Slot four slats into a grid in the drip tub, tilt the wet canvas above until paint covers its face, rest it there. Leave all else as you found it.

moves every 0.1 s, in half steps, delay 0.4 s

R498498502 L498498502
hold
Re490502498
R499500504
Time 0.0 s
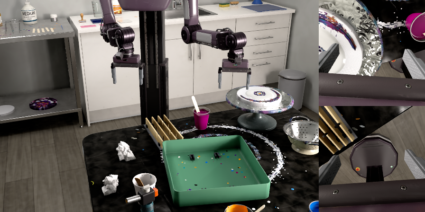C524 R461647645500600500402500517110e437607730 L580654642500600500401500517110e540610723

Re482502498
hold
Re487500495 L499498504
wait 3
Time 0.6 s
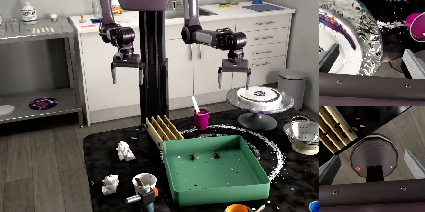C524 R461647646500600500402500517110e434608730 L580654642500600500401500517110e540610723

B501502498
B506508493
B512518484
B519527475
B526536467
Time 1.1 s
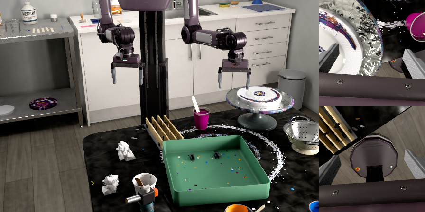C524 R461647646500600500402500517110e433608730 L580654642500600500401500517110e540610723

B531542462
B535547457
B537550454
B538552452
B537550453
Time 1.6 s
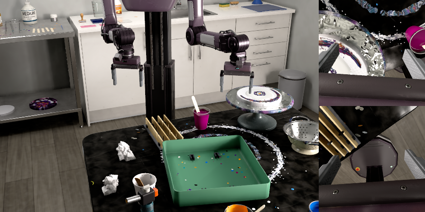C524 R463646638500600500403500524110e441608724 L580654626500600500403500524110e547610709

B536548455
B533544459
B528539464
B522531470
B516523479
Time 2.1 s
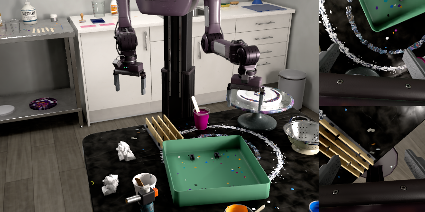C524 R466647617500600500409500541110e458608706 L580654585500600500409500541110e560610673

B510514488
hold
hold
R487498512498500502500 L491498512500506500460 B500500500
R472498515 L484504519500516500460
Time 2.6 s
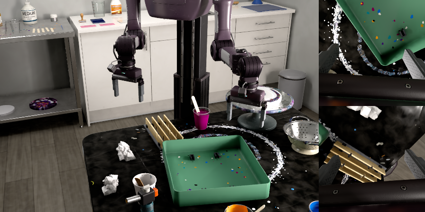C524 R465647602500600500415500552110e469608693 L574655556500600501415500552110e566610647

R455500519495500503500 L474512525500526500460
R437500527493500505500 L466516534500532500460
R420500538491500504500 L461514541500536500460
R410500546491500506500 L457512546500538500460
R408498548491500506500 L457512546500538500460
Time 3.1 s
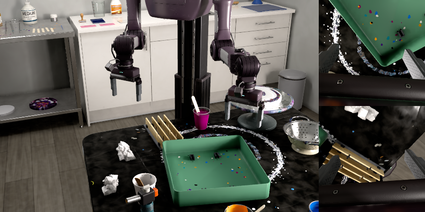C524 R462646604499600499415500553110e469608693 L571654557500600500418500557107e566610646

R408498546491500506500 L460512545500536500468
R409500544489500506500 L461514541500538502500
R409500544491500506500 L461516541500538502500
R409498544491502506500 L460514543500536500500
R411498544490502508500 L460514543500536500500
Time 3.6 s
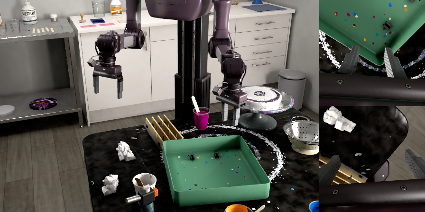C524 R440647614495599491415500553110e467610704 L561659567500600500442500581035e565610657

R420498540491500506500 L460514543500538500500
R434498533493500505500 L460514543500538500500
R454500523495500505500 L460514543500538500500
R470498516 L461516541500538502500
R486498509 L462516543500538502500
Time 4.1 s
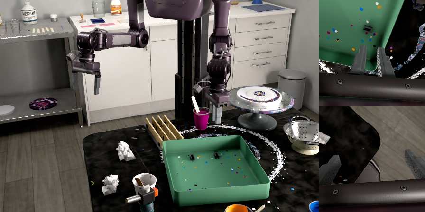C524 R415647625489598482415501553110e472610708 L550663578500600500474500597018e567608667

L462514543500536500500
L460514543500536500500
L461514541500538500500
L461514541502538500500
L462514543502536502500
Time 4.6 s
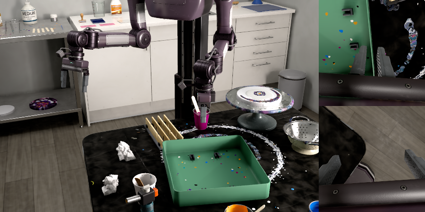C524 R403647631487597478415500553110e474610705 L538667589500600500511500599018e573606672

L460514543500536502500
L460516543500538500500
L461516541500538500500
L461514541500538502500
L460514543500538500500
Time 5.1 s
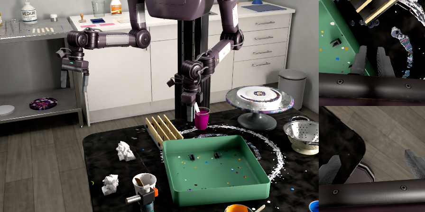C524 R403647631486597478415500553110e474610706 L527671601500600500545500590018e582605671

L460514543500536500500
L461514541502536500500
L462514543502538502500
L463514541500536502500
L463512537500534500500
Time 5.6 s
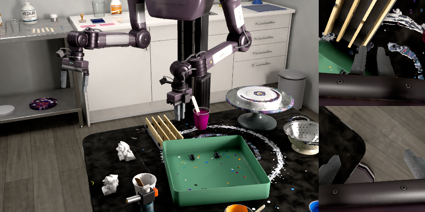C524 R403647631486597478415500553110e474610706 L516676612501600499574500568018e588605662

L473508529500526500500
L483506521500518500500
L494504511
L499500504
hold
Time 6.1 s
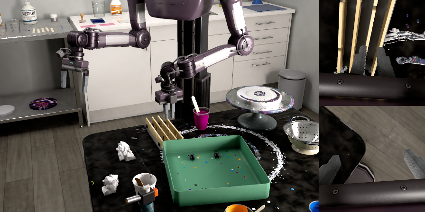C524 R403647631486597478415500553110e474610706 L505680623500600500592500539018e587607653

hold
hold
hold
hold
R502496502
hold
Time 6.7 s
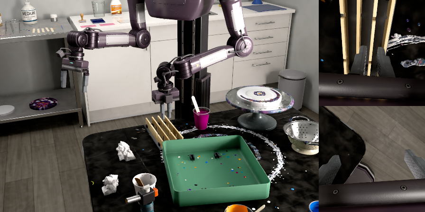C524 R403647631486597478415500553110e474610706 L503681626500600500595500531018e586607651

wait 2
L502510500
L502524498
L503536497
L503544497500500502500
L502546498
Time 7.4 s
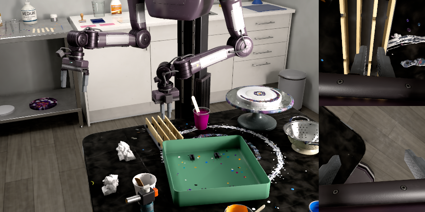C524 R403646631486597478415500553110e474610706 L503681626500600500595500531018e586607651

L502542500e492502488
L502534500
L501524504
L502512500
hold
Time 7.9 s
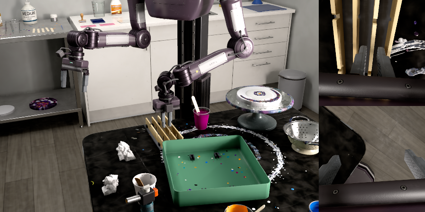C524 R403646631486597478415500553110e474610705 L503692625500600500595500531018e585607645

hold
L502498502500500500482
hold
hold
hold
hold
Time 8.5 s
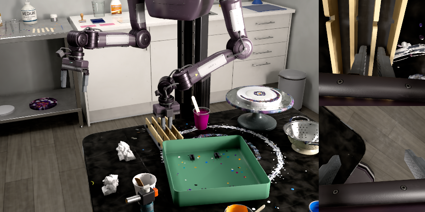C524 R403646631486597478415500553110e474610706 L503697625500600500595500531018e584607644

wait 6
L502500502
hold
hold
L502484502
L502468502
L503444497500500500500
L509426488500502500500
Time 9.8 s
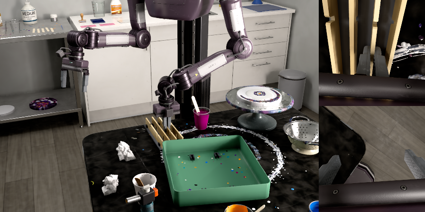C524 R403646631486597478415500553110e474610705 L503697625500600500595500531005e584607644

L524424466500504502500
L538434445502504502500
L550458427502506502500
L559482416500506502500
L562494413499506504500
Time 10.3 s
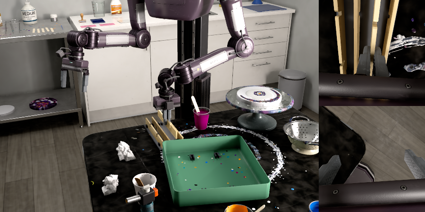C524 R403646631486597478415500553110e474610705 L504685624500600500595501531005e587607649

L560498411499508504500
L560500413499508504500
L560500413499506504500
L559498414499506504500e458508467
L561498415499506504500e461508455
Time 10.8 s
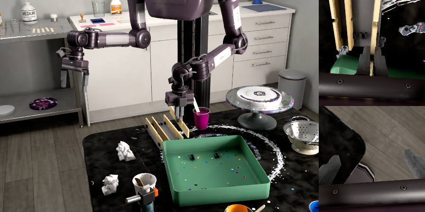C524 R403646631486597478415500553110e474610705 L518676604496600500597504525005e582607661

L561498415499506504500e472506439
L560498413500506502500e485500427
L560496413500506502500
L560500413499506504500
R502500502 L556514418499506504500
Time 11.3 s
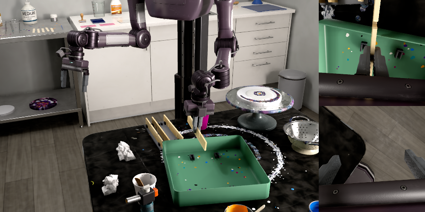C524 R403646631486597478415500553110e474610706 L534676580492600501598508519005e571610654

L550532427499506504500
L538550449
L522562474498502502500
L510552492
L502534500
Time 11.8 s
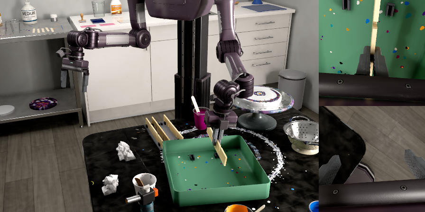C524 R403646631486597478415500553110e474610706 L549678555489599502599511513005e572608632

L497516503
hold
L499498504
hold
hold
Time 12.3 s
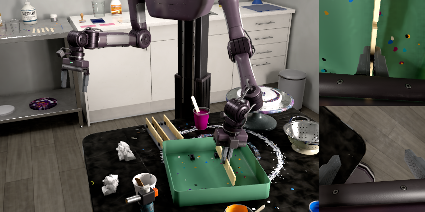C524 R403646631486597478415500553110e474610706 L555691547487599502599513510005e580603622

hold
L497496503
hold
L497496503
Le492502500
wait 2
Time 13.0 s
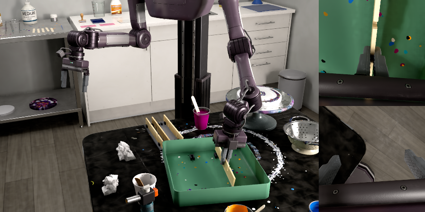C524 R403646631486597478415500553110e474610706 L555692547487599502599513510005e580604623

L502500502
L502506500
L502508500
L500508500
L500506500
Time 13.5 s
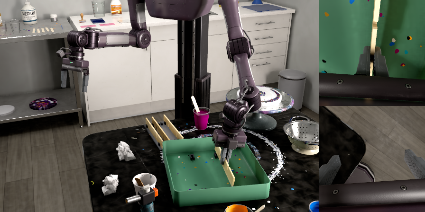C524 R403646631486597478415500553110e474610706 L555692548487599502599513510005e579604623

L502504502
L503502503500498498500
L503500497
L501500494
L500502498498500500500
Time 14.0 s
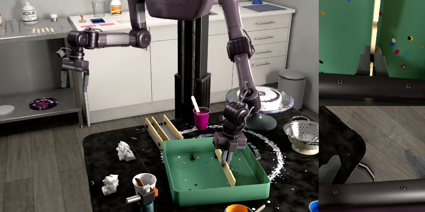C524 R403646631486597478415500553110e474610706 L555694547487599501599513511005e579603622

L500504502
L502502502498502498500
L501500504499502496500
L501502504498500489500
L499504504499500485500
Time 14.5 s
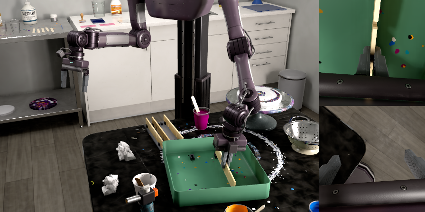C524 R403646631486597478415500553110e474610706 L555695546488599501599512511005e579603621

L499506504499500485500
L500506502498500489500
L500506502
L500506502500500498500
hold
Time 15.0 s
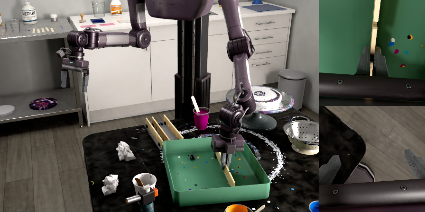C524 R403646631486597478415500553110e474610706 L555696546496600500599504510005e579603621

hold
hold
L500498502
hold
hold
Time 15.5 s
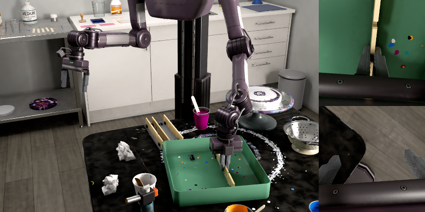C524 R403646631486597478415500553110e474610706 L555698546500600500599500510005e579603620

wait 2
L500500502500500500513
L500502502
hold
L499502504
hold
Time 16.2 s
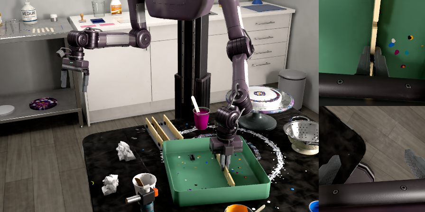C524 R403646631486597478415500553110e474610706 L555698546500600500599500510005e579603621

L500498502
hold
hold
hold
hold
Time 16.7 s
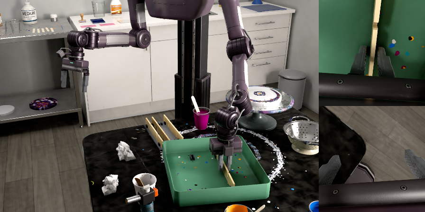C524 R403646631486597478415500553110e474610706 L555698546500600500599500510018e579603620

hold
hold
L502498502
hold
L502498502
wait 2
L500484502
L500468502
L494448507
L489432514
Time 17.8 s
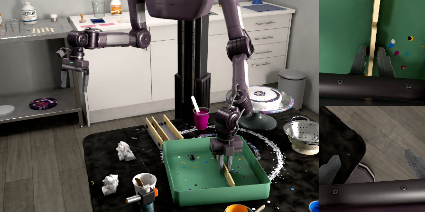C524 R403646631486597478415500553110e474610706 L555698546500600500599500510018e579603620

L473430531500498500500
L456442554502496500500
L442466569502494500500
L435486576500494500500e474516562
L430498579500494500500e483512562
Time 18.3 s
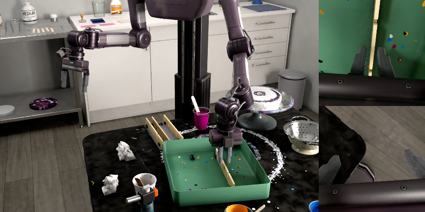C524 R403646631486597478415500553110e474610706 L554688547500600500599500510018e579604625

L430500579500494500500
L432502580500494500500
L432502580500494500500
L432500578502494500500
L433500576502494500500
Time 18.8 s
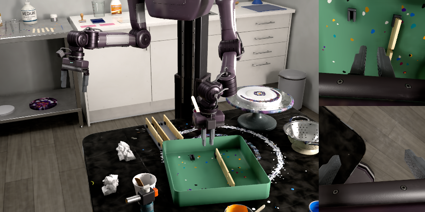C524 R403646631486597478415500553110e474610706 L539680565500600500599500515018e573609641

L433502576500494502500
L432502578500494502500
L432500578500492500500
L432500578500494500500
L435500576500494500500
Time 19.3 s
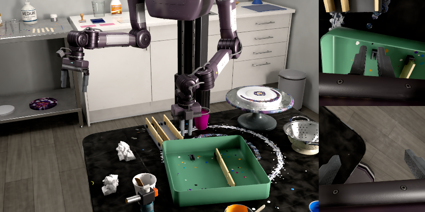C524 R403646631486597478415500553110e474610706 L520680586500600500598500521018e575609651

L437500575500494500500
L443500568500494502500
L451500557
L465500540502498500500
L480500526502498500500
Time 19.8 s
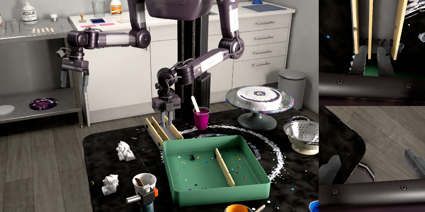C524 R403646631486597478415500553110e474610706 L501681607500600500596500527018e577609650

L491498512
hold
hold
hold
hold
